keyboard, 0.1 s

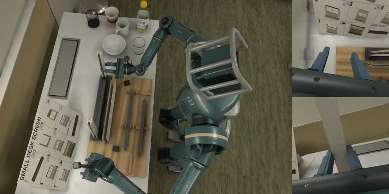R -186 1272 755, -100 0 7, 7 0 100, 30. L -218 1190 189, -51 85 14, 27 0 96, 50. Base. Camera 1443, 4 91 41, 100 -4 0

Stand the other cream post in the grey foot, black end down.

R> d1 f3 s1 x29
